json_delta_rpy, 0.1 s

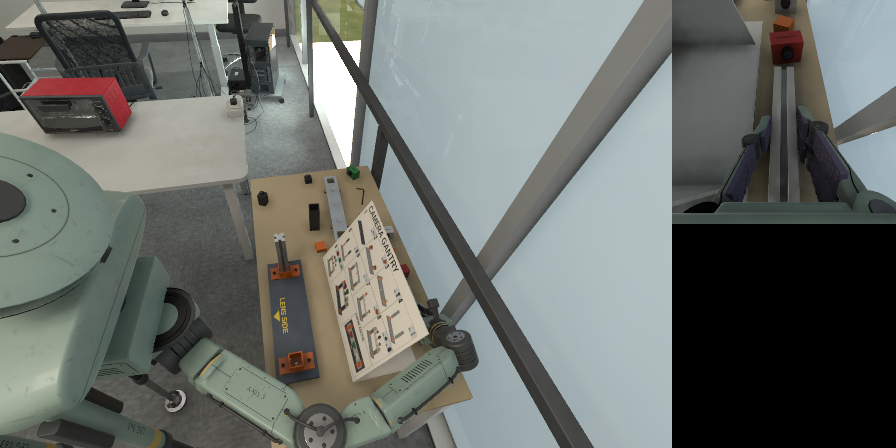R 844 76 32, -4 71 -71, 100 5 0, 29. Base. Camera 506 -305 939, 12 64 -76, 99 -14 4

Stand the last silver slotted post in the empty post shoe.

{"arm": {"position": {"x": 0.0, "y": 0.0, "z": 11.0}, "grip": 0.17}}
